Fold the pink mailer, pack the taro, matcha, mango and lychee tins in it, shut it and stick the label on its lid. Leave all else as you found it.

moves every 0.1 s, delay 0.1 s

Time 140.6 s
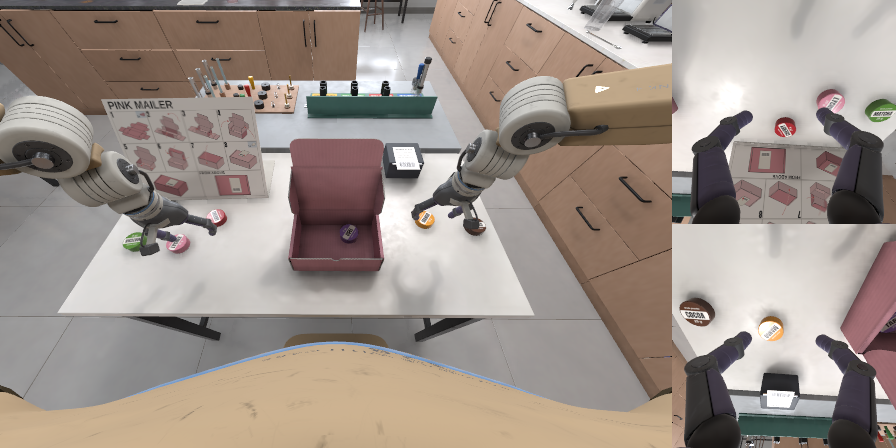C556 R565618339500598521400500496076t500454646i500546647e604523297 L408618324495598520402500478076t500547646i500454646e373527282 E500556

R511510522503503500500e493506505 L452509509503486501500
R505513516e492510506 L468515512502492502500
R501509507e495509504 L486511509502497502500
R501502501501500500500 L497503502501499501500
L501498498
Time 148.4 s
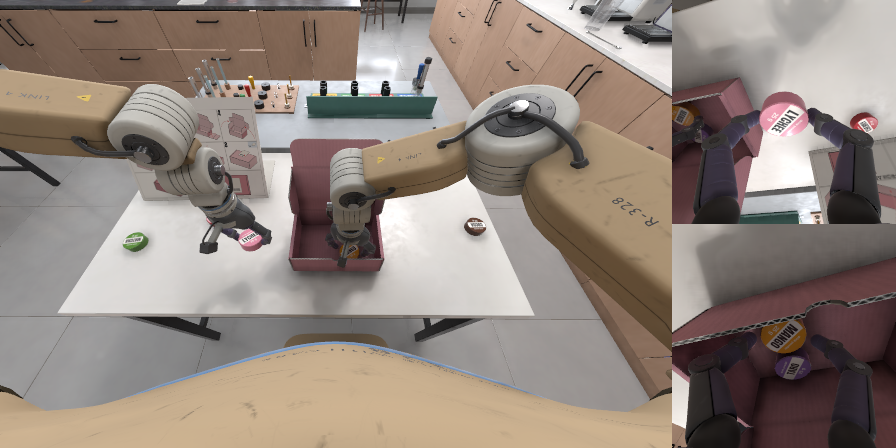C556 R510637324504599513404500528064t500459646i500540646e550541305 L449617320502599510402500518048t500533646i500468646e401526302 E500556

R509445497499475500500i500505500
R530461493499482500500
R551481488498494500500e551482502
R562491486497499500500e559489499
R564495486497499499500e558492494 L506498499501499500500
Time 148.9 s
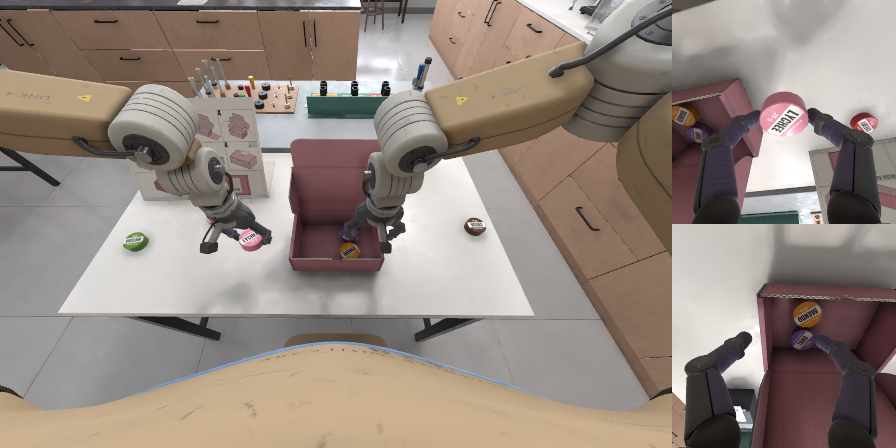C556 R524617321500599513400500502075t500454646i500545647e568523306 L449617320502599510402501518048t500533646i500468646e401526302 E500556

R553498490498495499500 L528496498501491500500e531492510
R539499497499491500500 L550494498500485501500e556488516
R534500500499489500500 L562496501502493502500e567492514
R531501500499490499500 L563499502503505502500e565500508
R519500500500494499500 L562500504504512502500e562503502
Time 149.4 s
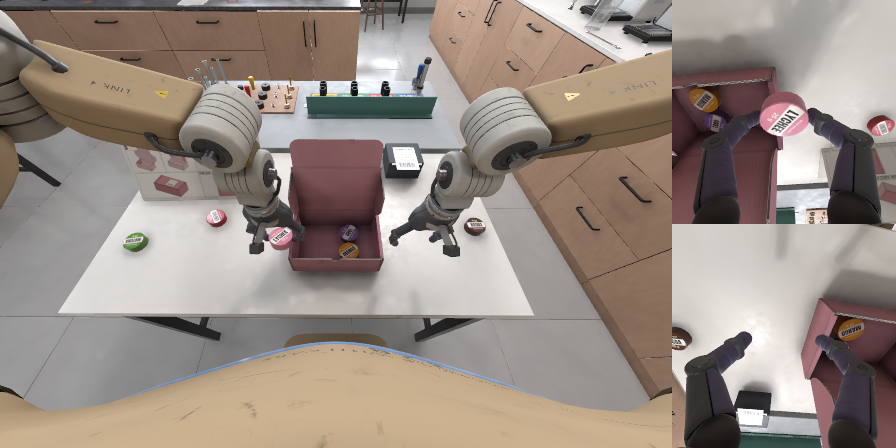C556 R548617318498599510401500488075t500454646i500545647e593520302 L471616320499599512400498507048t500533646i500468646e420523307 E500556

L556504506504513502500e557505497
L537515515504514501500e538513497
L518525525503515499500e517523500
L504533533502515498500e504528502
L497536534502514499500e503528500
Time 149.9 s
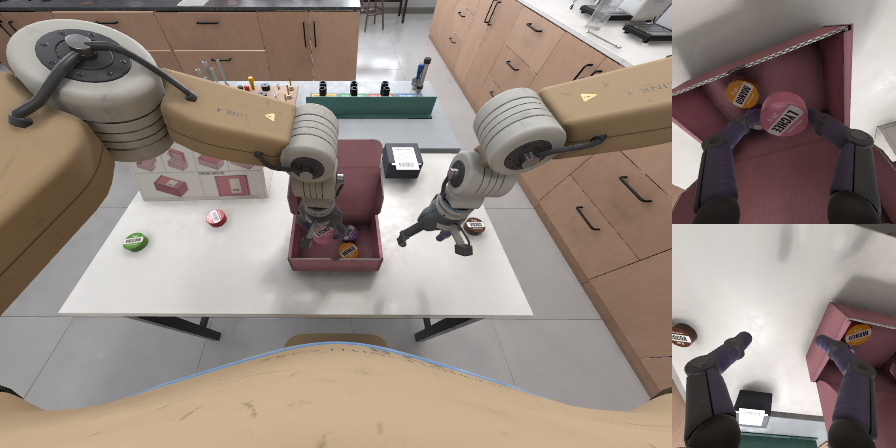C556 R551617319498599510401500485075t500454646i500545647e597521300 L492624329501599517405495532048t500533646i500468646e445529307 E500556

L495533527502511499500e503524500
R500498498 L496528518502507499500
L497525510
L497522504t500491498i500513497
L497512501t500497499i500505499
